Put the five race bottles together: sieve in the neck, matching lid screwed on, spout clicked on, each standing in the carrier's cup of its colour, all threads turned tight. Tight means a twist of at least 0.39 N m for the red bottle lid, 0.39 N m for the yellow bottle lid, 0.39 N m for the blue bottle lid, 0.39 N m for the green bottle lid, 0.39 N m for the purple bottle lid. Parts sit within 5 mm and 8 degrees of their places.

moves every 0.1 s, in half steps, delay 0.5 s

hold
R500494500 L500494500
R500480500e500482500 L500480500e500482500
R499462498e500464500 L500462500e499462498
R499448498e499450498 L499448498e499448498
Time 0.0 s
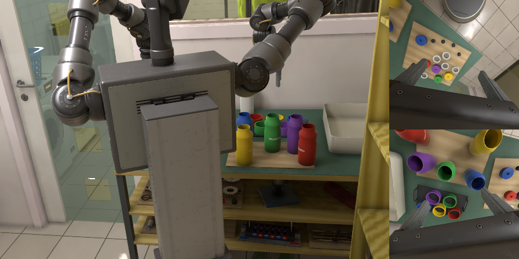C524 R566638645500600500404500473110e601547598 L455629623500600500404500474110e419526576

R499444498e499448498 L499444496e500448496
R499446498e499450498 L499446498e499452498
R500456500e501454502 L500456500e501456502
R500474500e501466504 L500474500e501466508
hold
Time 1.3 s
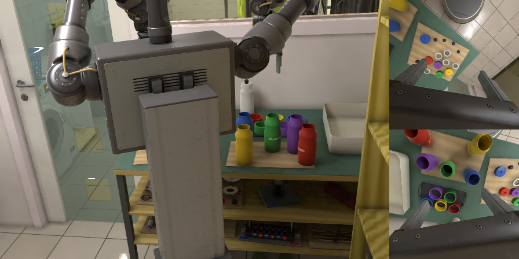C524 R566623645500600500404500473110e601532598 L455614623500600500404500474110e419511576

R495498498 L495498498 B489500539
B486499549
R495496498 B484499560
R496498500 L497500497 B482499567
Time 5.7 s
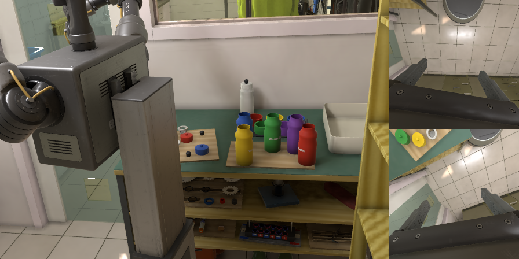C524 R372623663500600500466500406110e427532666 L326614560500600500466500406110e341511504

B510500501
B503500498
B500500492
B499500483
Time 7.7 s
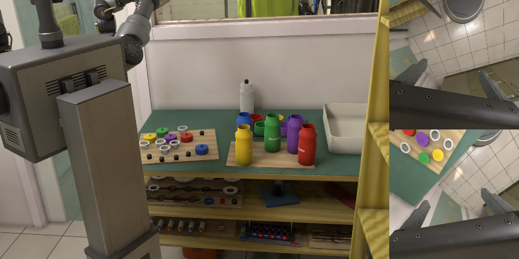C524 R416623682500600500431500428110e474532658 L332614607500600500431500428110e325511551

B500500413
B500500416
B500500419
L499500498 B500500422
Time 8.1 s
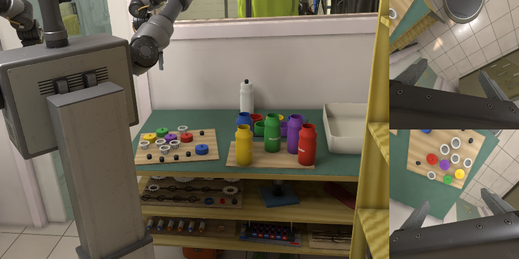C524 R455623675500600500415500447110e506532638 L355614624500600500415500447110e335511571

B500500427
B499500431
B500500438
B500500444
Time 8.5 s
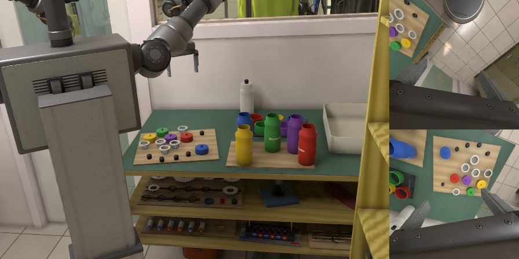C524 R491623660500600500405500470110e531532611 L381614634500600500405500470110e349511588

B500500450
R496500501 L496500501 B500500457
B500500464
B500500472
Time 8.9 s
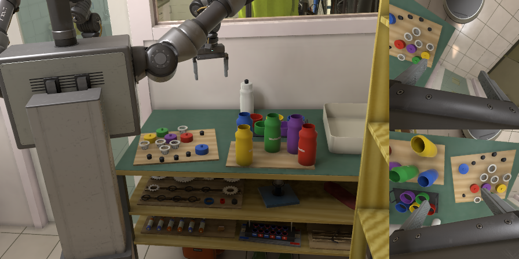C524 R518623640500600500400500490110e546532585 L405614637500600500400500490110e363511599

R497498503 B500500480
L496500500 B500500488
hold
R496500501
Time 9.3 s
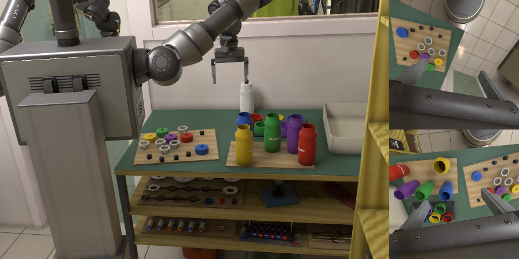C524 R533623624500600500400500504110e553532567 L421614637500600500400500504110e373511604

hold
hold
hold
hold
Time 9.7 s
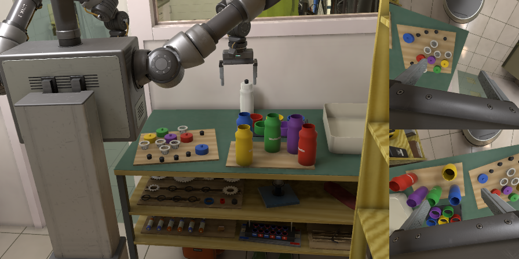C524 R538623617500600500400500509110e554532561 L426614636500600500400500509110e376511606

hold
R502498499
R505498496
R510496492503502501500
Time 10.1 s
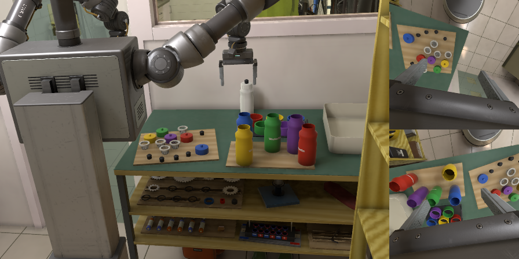C524 R537623618500600500400500509110e554532562 L426614636500600500400500509110e376511606

R515496488e509502475
R521496483504502500500e511500468
R526496479504502500500e511502463
R527496476505502502500e517508455
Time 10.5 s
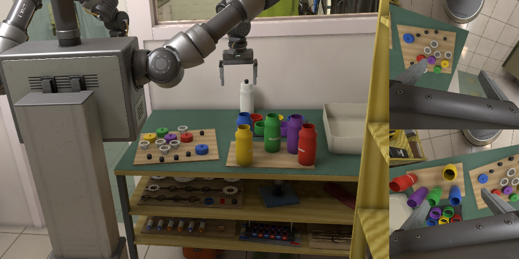C524 R537623618500600500400500509110e554532561 L426614636500600500400500509110e376511606

R528498472506502504500e519512450
R527502470509500505500e521518444
R525506466509500505500e522524442
R523512465507500506500e522530442
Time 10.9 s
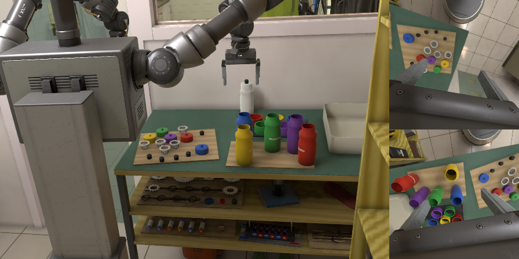C524 R541622615500600502401499510110e556532556 L426614636500600500400500509110e376511606

R518516465507498508500e522536442
R512522470508496510500e522540442
R502526473511494511500e523550444
R493532477511492513500
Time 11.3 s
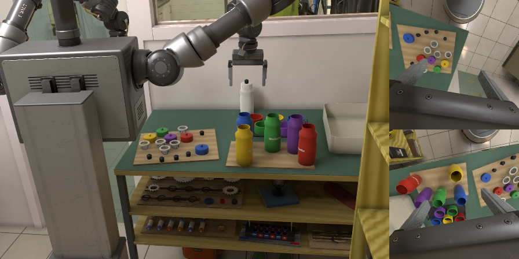C524 R546622610497600507401496511110e560536545 L426614636500600500400500509110e376511606

R484536482510488515500
R474538489510484515500e520568469
R464540497512482515500e517572478
R453540506514478514500e516580487
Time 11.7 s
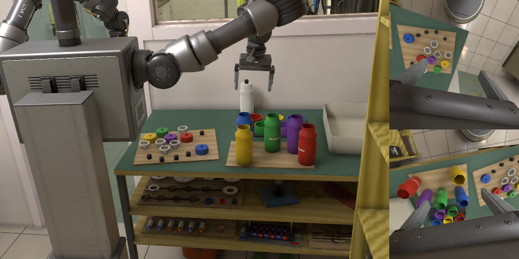C524 R549626603491599513401490509110e564544534 L426614636500600500400500509110e376511606

R445538513514476514500e513576499
R435534519514472514500e510574513
R430528523513468512500e511574523
R425524527514466509500e509566533
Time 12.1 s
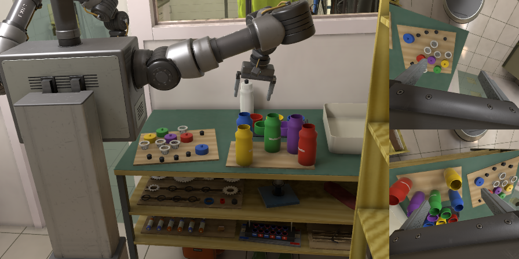C524 R546633600480596519402480499110e568557527 L426614636500600500400500509110e376510606

R423518533516464507500
R419514534516462507500
R419506534517462504500e500548554
R423500533518462502500e497528559 Le501500502
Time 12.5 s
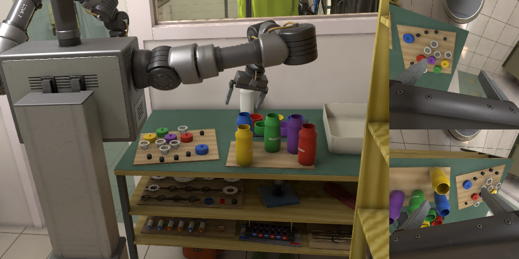C524 R535640603468592523406472481110e571571528 L426614636500600500400500509110e376511606

R428494530516462498500e496510560
R432492529516462496500e492508561
R439488524515464494500e491504566
R444488522515466494500e491496559
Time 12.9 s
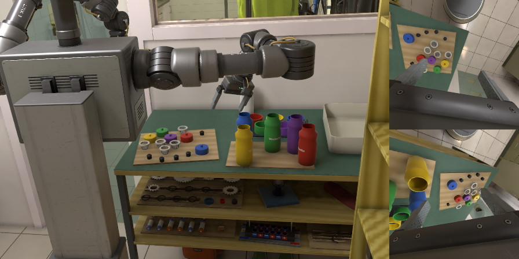C524 R520643609458588523415471456110e571583538 L426614636500600500400500509110e376511606

R450488520514466492500e489490558
R457488517512470493500e490482551
R464486512512472491500e491482549
R469488510512476491500e490484540
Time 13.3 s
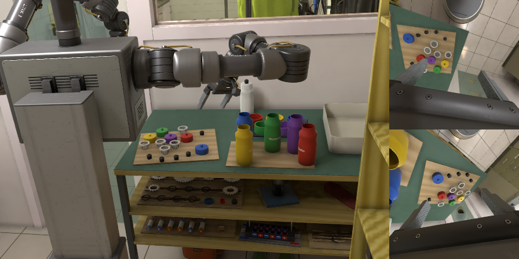C524 R506642615453586521429478433110e570585550 L426614636500600500400500509110e376511606

R476488510509478490500e489482537 Le499498498
R480490508507480491500e490478534
R485492506506484493500e490480523
R489490504506488493500
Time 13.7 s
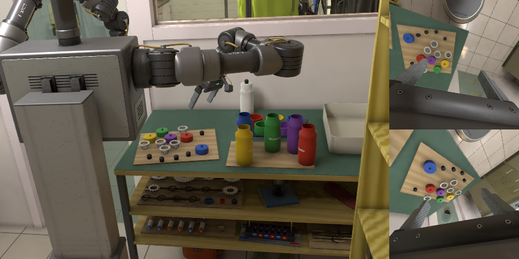C524 R497640619453586519445488418110e568582560 L426614636500600500400500509110e376511606

R493494503505492496500
R494498500503494497500
R498498501
hold
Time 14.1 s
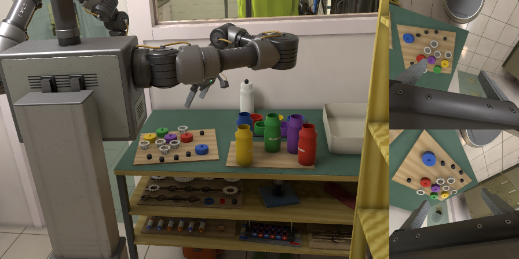C524 R493638621457588517457496410110e566578566 L426614636500600500400500509110e376511605

hold
hold
R491508504499496498460 L493504494496496500485
R480518510499488496460 L486510486491492499500
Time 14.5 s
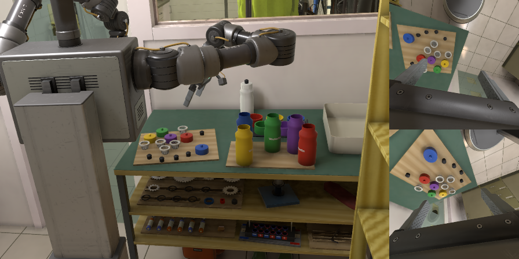C524 R491637621458589517462500408110e565577568 L426614636500600500400500509110e376511606

R459536521497474493460 L474522472483482500500
R443550531496464489464 L460532460474474499500
R426566542495452483500e425512631 L447542448465466499500
R416576548498446479500e401514636 L440548440460462496500
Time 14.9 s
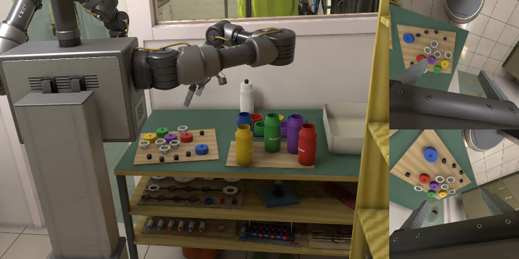C524 R491637622458589517462500407110e565577569 L426614636500600499400500509110e375511606

R410580550500440478500e386512635 L437552432458458493500e385566580
R410580550503440480500e375506625 L438550430457456489500
R412578550505442481500e367504610 L441546431458456486500e356596572
R415580551507442480500 L444548434459458484500e356606555
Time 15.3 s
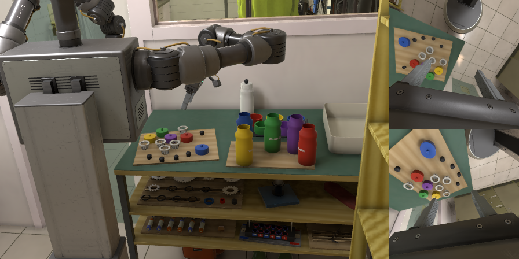C524 R482646627462592506484500401064e556580586 L420620628501599484400500493095e367514613

R415578553510442481500 L451542440466462483500e366600536
R416580555510442481500 L459536450473468485500
R414580555512442482500 L473524463480478488500
R416578555513442484500 L484514476486486493500e443550503
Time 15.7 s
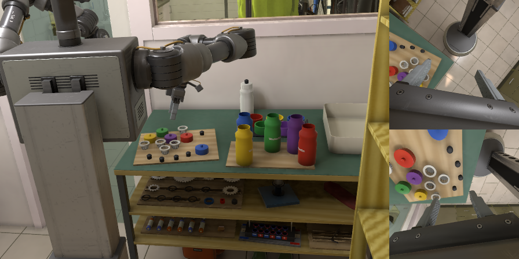C524 R465662637475597493523499403064e533581611 L408629616515590460406500465095e344529627

R424570552515446488500 L494506490494494496500
R434562545513454490500
R451546534510466494500 L502500499
R469530521507478497500 L502500499500500500500
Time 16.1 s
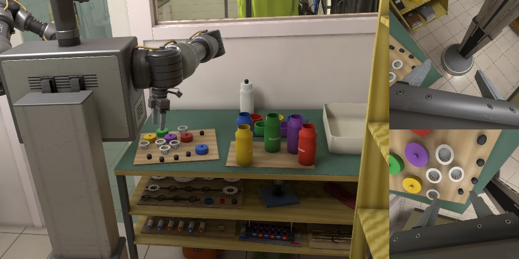C524 R448678647490599492559499419064e504586625 L399636606534579448416500445095e322545632

R487514511506490498500
hold
hold
R500498500
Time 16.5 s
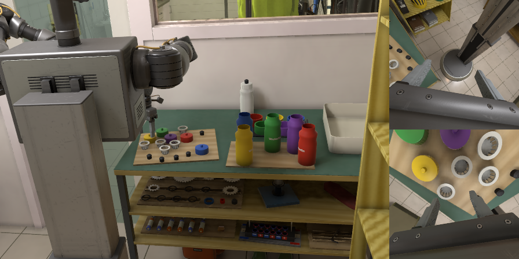C524 R435690656499600498581499441064e481592629 L398637605537577447418500443095e318549632

hold
hold
R499508498501500502500
R499518498
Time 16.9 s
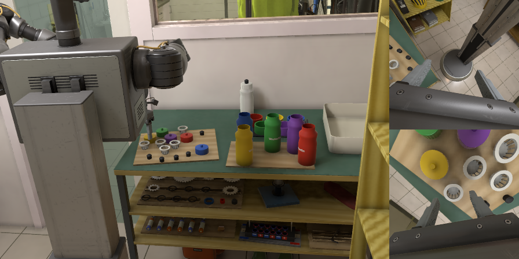C524 R433691658501600500584499445064e478593629 L398637605537577447418500443095e318549632

R499530498
R498534501498500501500
R498530501
R500522500500500500480
R502514499
R502508499
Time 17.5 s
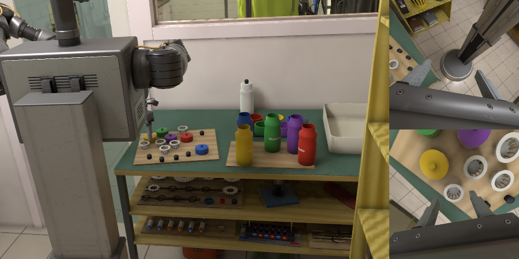C524 R433693658500600500584500445064e478595628 L398637605537577447418500443095e318549632

hold
R500502500
hold
hold
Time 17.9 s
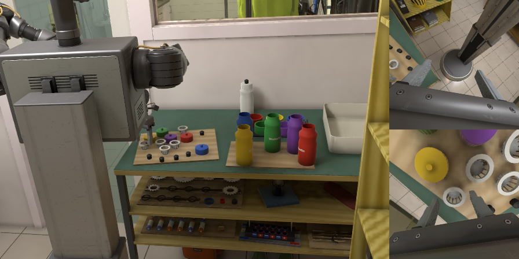C524 R433699658500600500584500445056e476598628 L398637605537577447418500443095e318549632

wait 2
R500490500
R504476499
R520452492500496500500
R543436483500492500500
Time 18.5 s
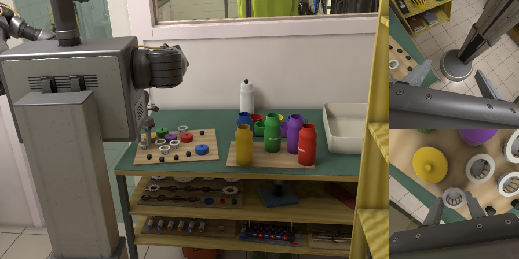C524 R433699658500600500584500445047e476598628 L398637605537577447418500443095e318549632

R572426470500488500500e594434499
R594426461498486501500e614432489
R611430454498484501500e621436485
R613434453498484501500
R614438451497482499500
